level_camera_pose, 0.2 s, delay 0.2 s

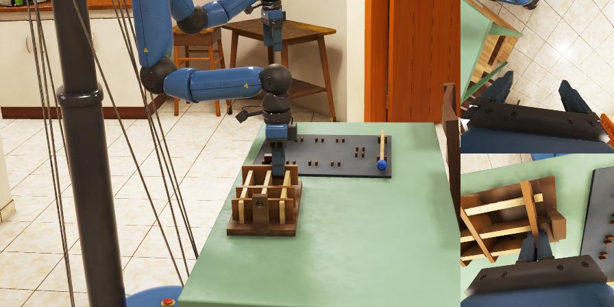R 82 637 1627, 0 100 0, 15 0 99, 9. L 117 498 2441, 0 100 0, -25 0 97, 94. Base. Camera 705, -2 34 94, 100 6 0
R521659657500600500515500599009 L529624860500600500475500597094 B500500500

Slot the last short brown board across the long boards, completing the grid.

R521662657500600500514500599000
